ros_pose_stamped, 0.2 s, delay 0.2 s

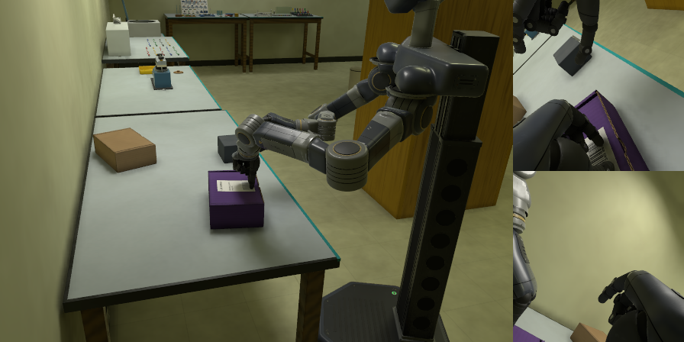R 508 36 189, 80 16 -57, 56 11 82, 47, tips 15 4 124, 15 89 125, 7 43 74, -10 40 66, -21 39 59. L 502 160 91, 0 0 -100, -25 97 0, 11, tips 16 -29 125, 15 -65 125, 6 -43 74, -10 -40 66, -21 -39 60. Base. Camera 338 1362 677, 11 -90 -41, -99 -13 2
right_pose: {position: {x: 0.5081, y: 0.0361, z: 0.1894}, orientation: {x: 0.562, y: 0.685, z: 0.359, w: 0.293}}
right_gripper: {position: 0.0467}
right_thumb: {thumb_x: 0.0153, thumb_y: 0.0044, thumb_z: 0.1245}
right_index: {index_x: 0.0151, index_y: 0.0891, index_z: 0.1252}
right_middle: {middle_x: 0.0066, middle_y: 0.0432, middle_z: 0.0739}
right_ring: {ring_x: -0.0097, ring_y: 0.0405, ring_z: 0.0662}
right_little: {little_x: -0.0214, little_y: 0.0386, little_z: 0.0594}
left_pose: {position: {x: 0.5019, y: 0.1601, z: 0.0913}, orientation: {x: -0.127, y: 0.992, z: -0.001, w: 0.001}}
left_gripper: {position: 0.0107}
left_thumb: {thumb_x: 0.0157, thumb_y: -0.0286, thumb_z: 0.1246}
left_index: {index_x: 0.0151, index_y: -0.0654, index_z: 0.1252}
left_middle: {middle_x: 0.0064, middle_y: -0.0433, middle_z: 0.0741}
left_ring: {ring_x: -0.0098, ring_y: -0.0404, ring_z: 0.0660}
left_little: {little_x: -0.0213, little_y: -0.0392, little_z: 0.0597}
base: {forward: 0.0000, left: 0.0000, turn_left: 0.000}

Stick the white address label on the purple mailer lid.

right_pose: {position: {x: 0.5087, y: 0.0362, z: 0.1890}, orientation: {x: 0.562, y: 0.685, z: 0.359, w: 0.293}}
right_gripper: {position: 0.0465}
right_thumb: {thumb_x: 0.0153, thumb_y: 0.0046, thumb_z: 0.1245}
right_index: {index_x: 0.0152, index_y: 0.0893, index_z: 0.1251}
right_middle: {middle_x: 0.0065, middle_y: 0.0432, middle_z: 0.0740}
right_ring: {ring_x: -0.0098, ring_y: 0.0403, ring_z: 0.0659}
right_little: {little_x: -0.0212, little_y: 0.0387, little_z: 0.0595}
left_pose: {position: {x: 0.4980, y: 0.1749, z: 0.1179}, orientation: {x: -0.127, y: 0.992, z: -0.001, w: 0.000}}
left_gripper: {position: 0.0205}
left_thumb: {thumb_x: 0.0153, thumb_y: -0.0194, thumb_z: 0.1239}
left_index: {index_x: 0.0144, index_y: -0.0752, index_z: 0.1251}
left_middle: {middle_x: 0.0063, middle_y: -0.0433, middle_z: 0.0738}
left_little: {little_x: -0.0210, little_y: -0.0392, little_z: 0.0599}
base: {forward: 0.0001, left: -0.0001, turn_left: 0.000}
